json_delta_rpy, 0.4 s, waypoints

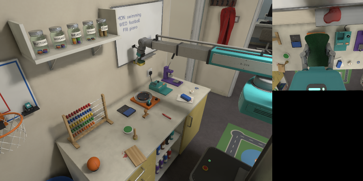R 987 46 389, 34 0 -94, 0 -100 0, 40. Camera 60 1060 955, 58 -61 -54, -74 -67 -4

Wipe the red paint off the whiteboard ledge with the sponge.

{"arm": {"position": {"x": 61.4, "y": -34.0, "z": 0.3}, "rotation": {"roll": 0.0, "pitch": -0.1, "yaw": 0.3}, "grip": 0.54}}
